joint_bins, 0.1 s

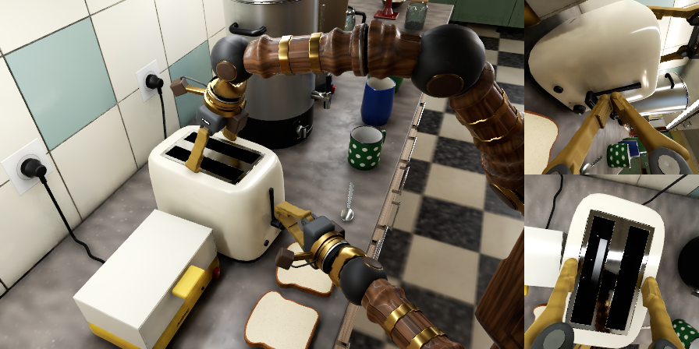R joints 143 4 -38 68 14 -61 17, 538 -509 205, 21 -27 -94, -79 -61 0, 100. L joints 93 -19 78 67 -23 10 31, 441 -383 113, 24 -96 -10, 3 -10 99, 0. Torso joints 276. Camera 637 119 665, -23 -73 -65, -94 33 -4

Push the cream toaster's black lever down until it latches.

128 128 128 128 128 128 128 255 127 128 128 128 127 128 127 0 128
